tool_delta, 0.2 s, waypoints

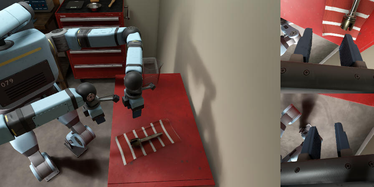R -184 686 543, 14 99 6, 42 -1 -91, 28. L -27 659 565, -1 100 -1, 43 0 -91, 50. Camera 826, 0 70 71, 100 0 0

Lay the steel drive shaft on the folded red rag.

done
